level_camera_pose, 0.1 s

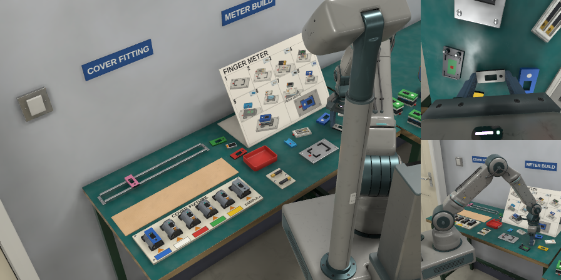R 388 1159 1463, 0 100 1, -78 0 62, 59. Base. Camera 1174, -5 63 78, 100 8 0
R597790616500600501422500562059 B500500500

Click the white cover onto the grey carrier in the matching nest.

R596783615500600501422500562049
